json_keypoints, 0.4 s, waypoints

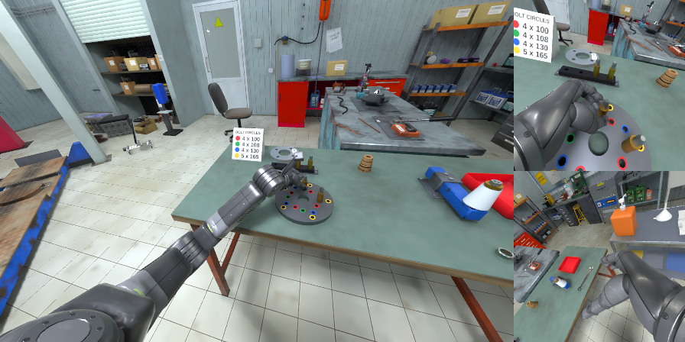R 298 -457 380, 73 41 -54, 39 -91 -15, 96, tips 15 -12 123, 21 106 124, 4 106 125, -13 107 122, -28 104 102. L 647 149 42, 43 -57 -70, -80 -60 0, 18, tips 16 -30 124, 24 -63 125, 6 -63 125, -11 -43 56, -22 -42 50. Base. Head 29 29. Camera 140 42 465, 70 42 -58, 47 -88 -7
{"right": {"points": [210.6, -506.2, 445.7, 275.6, -404.4, 389.3, 321.1, -509.6, 371.3], "thumb": [14.9, -12.0, 123.1], "index": [21.1, 105.6, 124.2], "middle": [3.9, 106.3, 125.3], "ring": [-12.5, 106.7, 121.6], "little": [-28.2, 104.4, 102.2]}, "left": {"points": [595.6, 218.0, 125.6, 632.1, 137.9, 41.9, 662.2, 160.4, 41.9], "thumb": [15.5, -30.2, 124.2], "index": [24.0, -62.9, 125.1], "middle": [5.8, -62.5, 125.1], "ring": [-10.5, -43.4, 55.7], "little": [-21.8, -41.6, 50.5]}, "base": [0.0, 0.0, 0.000], "head": [0.499, 0.498]}

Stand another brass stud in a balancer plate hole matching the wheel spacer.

{"right": {"points": [210.4, -506.3, 445.6, 275.5, -404.5, 389.4, 321.1, -509.7, 371.5]}, "left": {"points": [603.7, 224.3, 180.7, 632.2, 137.8, 97.4, 678.3, 172.0, 97.5], "thumb": [15.5, -20.2, 124.2], "index": [24.0, -73.2, 125.1], "middle": [5.8, -73.7, 124.9], "ring": [-10.5, -41.7, 59.8], "little": [-21.4, -39.4, 54.1]}}
